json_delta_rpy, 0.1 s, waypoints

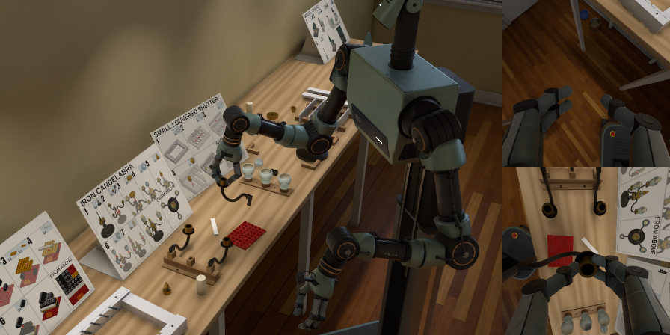R 484 -306 232, 17 -5 -98, 68 -71 16, 16, tips 0 -17 145, 12 16 146, -12 16 146. L 448 326 188, 46 10 -88, 3 -99 -10, 42, tips 0 30 146, 12 -29 147, -12 -29 147. Base. Camera 943 1423 1424, -26 -80 -54, -95 30 0

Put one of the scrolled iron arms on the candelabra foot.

{"right": {"position": {"x": -14.8, "y": -14.8, "z": 15.3}, "rotation": {"roll": -3.8, "pitch": 0.2, "yaw": 15.1}, "grip": 0.02, "thumb": {"thumb_x": 0.0, "thumb_y": 25.1, "thumb_z": -12.6}, "index": {"index_x": 0.0, "index_y": -18.7, "index_z": -7.8}, "middle": {"middle_x": 0.0, "middle_y": -18.2, "middle_z": -7.7}}, "left": {"position": {"x": 0.0, "y": 1.1, "z": -0.3}, "rotation": {"roll": 0.1, "pitch": -0.3, "yaw": 0.0}, "thumb": {"thumb_x": 0.0, "thumb_y": 0.2, "thumb_z": 0.3}, "index": {"index_x": 0.0, "index_y": -0.3, "index_z": 0.1}, "middle": {"middle_x": 0.0, "middle_y": -0.3, "middle_z": 0.1}}, "base": {"forward": -0.1, "left": 0.0, "turn_left": 0.0}}
